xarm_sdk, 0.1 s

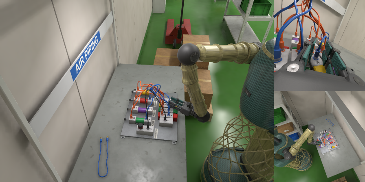R 593 -181 84, 79 -60 8, -61 -80 0, 30. Base. Camera 865 861 1078, -2 -77 -64, -100 6 -4
arm.set_servo_cartesian([593.4, -181.1, 83.7, 0.6, -85.5, 142.2])
arm.set_gripper_position(225)
base.move(0.0, 0.0, 0.0)

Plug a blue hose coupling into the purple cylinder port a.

arm.set_servo_cartesian([572.8, -166.0, 98.2, 158.4, -88.3, -19.2])
